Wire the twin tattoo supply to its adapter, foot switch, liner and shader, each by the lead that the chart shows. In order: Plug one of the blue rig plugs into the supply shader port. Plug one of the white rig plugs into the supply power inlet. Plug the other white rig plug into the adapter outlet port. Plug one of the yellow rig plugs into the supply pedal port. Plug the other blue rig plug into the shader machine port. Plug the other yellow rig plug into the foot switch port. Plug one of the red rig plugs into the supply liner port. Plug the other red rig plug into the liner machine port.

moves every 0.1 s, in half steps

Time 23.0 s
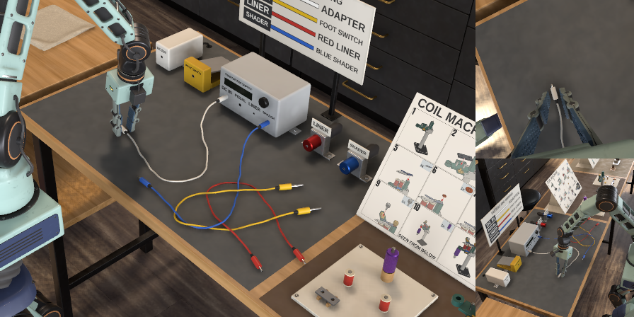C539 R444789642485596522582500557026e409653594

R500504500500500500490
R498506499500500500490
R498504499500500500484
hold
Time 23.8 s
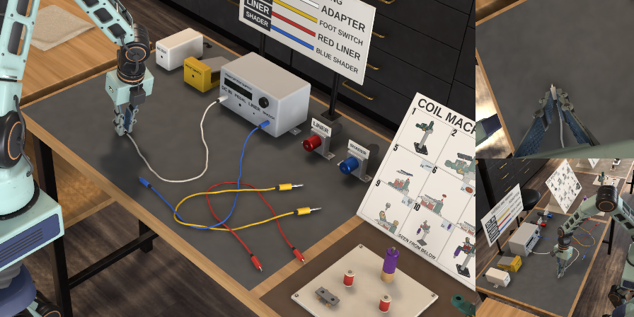C539 R444789641485596522582499557011e409653594

R501456522500504500500
R499436539500518500500
R501430557500532500500e454486491
R500446573498546499500
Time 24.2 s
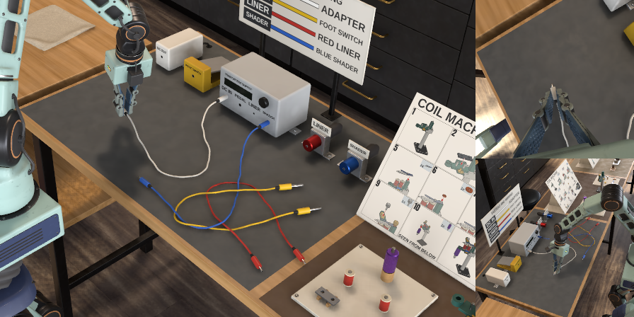C539 R444777649488596524589499546011e403650591

R500466584500558500500
R502486590500564500500
R502496590500564500500
R501502592503562499500e448550555
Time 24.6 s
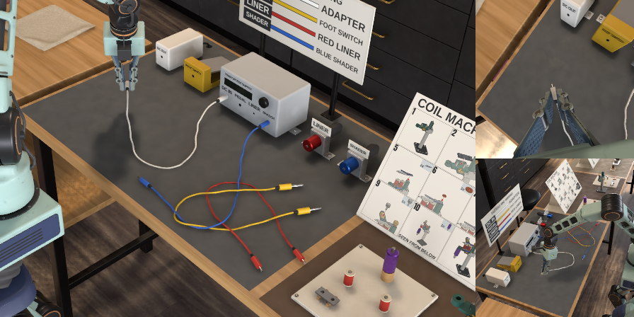C539 R444772668499597525600500503011e393655599

R501504592503562499500
R501504592503564499500
R503504591501564498500
R505506592503562499500
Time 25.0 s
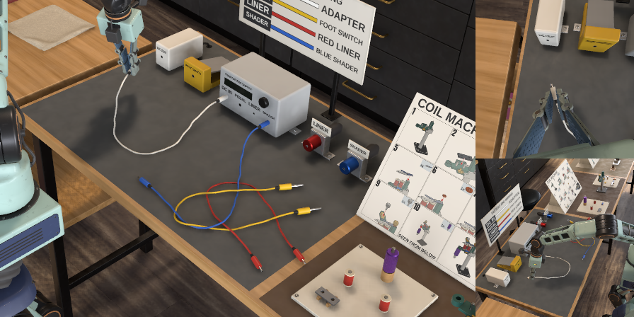C539 R444773688511597523591500458011e382670611

R508512594503560499500
R519522591503546499500
R529530583503530499500
R533532562
